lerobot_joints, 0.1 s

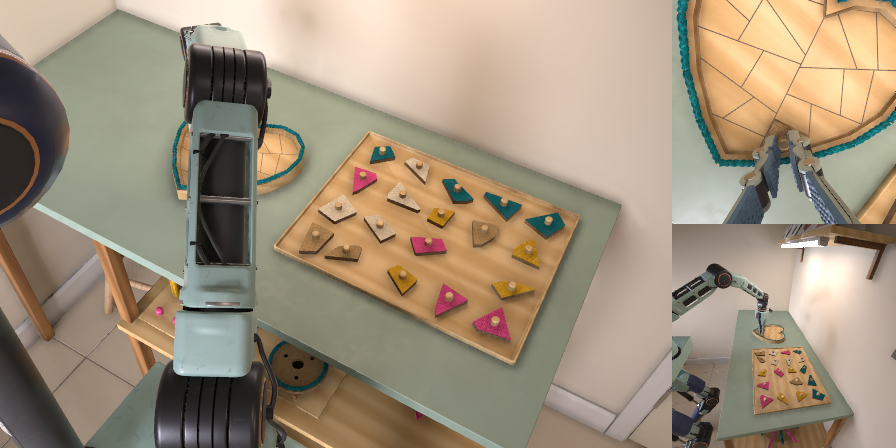R joints -29 53 15 70 -15 59 1, 521 377 54, 1 -1 -100, 71 -71 1, 12. Torso joints 323. Base. Camera -196 -251 974, 58 30 -75, 50 -87 4
{"j1.pos": -29.4, "j2.pos": 53.1, "j3.pos": 15.0, "j4.pos": 70.0, "j5.pos": -14.9, "j6.pos": 58.8, "j7.pos": 1.3, "grip.pos": 9, "t1.pos": 323.1, "forward.pos": 0.0, "left.pos": 0.0, "turn_left.pos": 0.0}

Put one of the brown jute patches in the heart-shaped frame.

{"j1.pos": -29.4, "j2.pos": 53.2, "j3.pos": 15.0, "j4.pos": 70.0, "j5.pos": -14.9, "j6.pos": 58.7, "j7.pos": 1.3, "grip.pos": 16, "t1.pos": 323.0, "forward.pos": 0.0, "left.pos": 0.0, "turn_left.pos": 0.0}
